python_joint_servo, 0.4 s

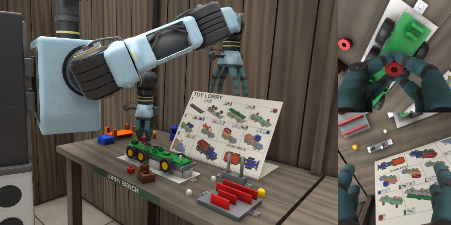R joints 117 14 -105 57 -64 97 132, 561 -94 306, 0 0 -100, 0 100 0, 112, tips 19 -66 131, 19 66 131, -19 66 131, -19 -66 131. L joints 70 47 -79 129 -103 96 129, 350 123 100, 0 0 -100, 66 75 0, 0, tips 19 5 131, 19 -6 131, -19 -7 131, -19 5 131. Torso joints 654. Base. Camera -83 -817 389, 49 85 -18, 87 -49 4
right.servo_j([2.034, 0.238, -1.833, 0.994, -1.118, 1.699, 2.297])
right.gripper.move(0.112)
right.move_thumb(0.019, -0.066, 0.131)
right.move_index(0.019, 0.066, 0.131)
right.move_middle(-0.019, 0.066, 0.131)
right.move_ring(-0.019, -0.066, 0.131)
left.servo_j([1.228, 0.816, -1.376, 2.251, -1.796, 1.671, 2.250])
left.gripper.move(0.000)
left.move_thumb(0.019, 0.005, 0.131)
left.move_index(0.019, -0.006, 0.131)
left.move_middle(-0.019, -0.007, 0.131)
left.move_ring(-0.019, 0.005, 0.131)
torso.move(0.654)
base.move(0.000, 0.000, 0.000)

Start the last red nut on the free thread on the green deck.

left.servo_j([1.212, 0.816, -1.385, 2.234, -1.806, 1.654, 2.235])
left.move_thumb(0.019, -0.002, 0.127)
left.move_index(0.019, 0.007, 0.125)
left.move_middle(-0.019, 0.006, 0.124)
left.move_ring(-0.019, -0.009, 0.125)
